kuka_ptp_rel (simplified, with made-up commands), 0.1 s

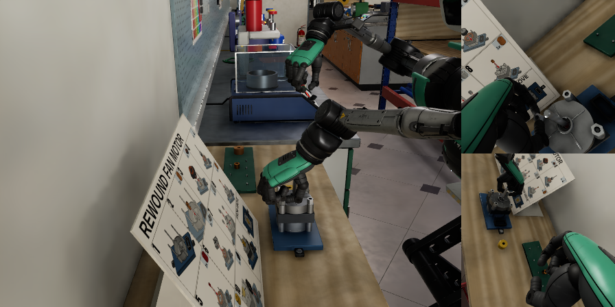R joints 146 90 -107 121 113 -79 -9, 402 -286 1092, -1 0 -100, 71 70 -1, 8, tips 17 30 107, 18 64 108, 6 43 74, -10 40 66, -21 39 59. L joints 124 37 -114 117 70 -60 82, 493 31 937, -6 -8 -100, -99 14 5, 1, tips 18 -35 107, 18 -59 109, 7 -43 74, -10 -40 66, -21 -39 59. Torso joints 210. Base. Camera 573 762 1363, 3 -92 -39, -100 -2 -3

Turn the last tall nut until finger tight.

R: PTP_REL {A1 -0.11, A2 0.04, A3 -0.11, A4 0.12, A5 -0.11, A6 0.14, A7 0.02}
R: GRIP(8.1)
L: PTP_REL {A1 -0.28, A2 2.16, A3 -0.57, A4 -0.14, A5 1.55, A6 5.33, A7 -9.10}
L: GRIP(0.6)
L: SET_thumb({thumb_x 1.8, thumb_y -9.1, thumb_z -5.8})
L: SET_index({index_x 2.0, index_y 8.3, index_z -5.8})
L: SET_middle({middle_x 0.0, middle_y 0.2, middle_z -2.7})
L: SET_ring({ring_x 0.0, ring_y 0.1, ring_z -2.8})
L: SET_little({little_x 0.6, little_y 0.5, little_z -2.7})
SET_torso({t1 1.0})
